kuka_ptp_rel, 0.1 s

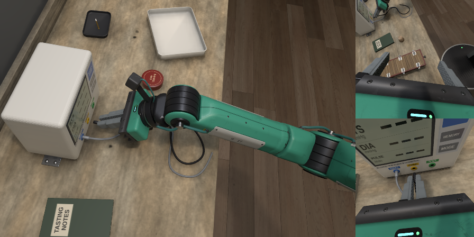R joints 7 38 8 99 -144 52 3, 658 -525 44, 83 -4 -55, -6 -100 -1, 6. L joints 55 26 -42 109 -85 86 -57, 514 4 240, -16 -73 -66, -83 46 -31, 110. Torso joints 657. Camera 525 -177 671, -6 -52 -85, -99 -7 11

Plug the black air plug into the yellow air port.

R: PTP_REL {A1 0.14, A2 -0.03, A3 -0.07, A4 -0.06, A5 -0.05, A6 0.04, A7 0.01}
R: GRIP(0.0)
